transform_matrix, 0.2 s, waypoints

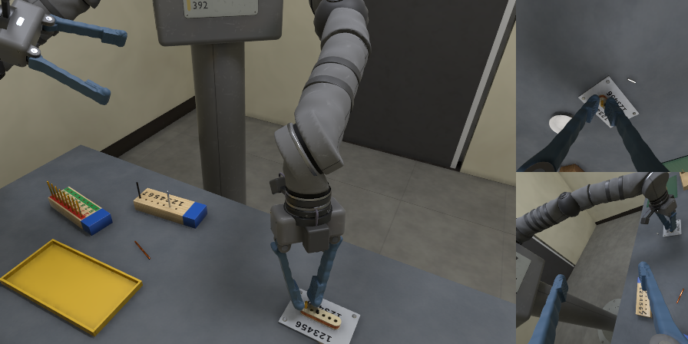R 395 -238 315, 3 90 -43, 89 -22 -40, 124. L 726 23 37, 19 0 -98, 0 100 0, 11. Camera 1090 -145 548, -80 19 -57, 23 97 1
right matrix: 0.459 0.888 0.032 0.395 0.367 -0.222 0.903 -0.238 0.809 -0.403 -0.428 0.315; gripper: 0.124
left matrix: -0.982 -0.003 0.187 0.726 -0.003 1.000 0.000 0.023 -0.187 -0.001 -0.982 0.037; gripper: 0.011

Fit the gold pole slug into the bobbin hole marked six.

left matrix: -0.982 -0.003 0.187 0.729 -0.003 1.000 0.001 0.024 -0.187 0.001 -0.982 0.042
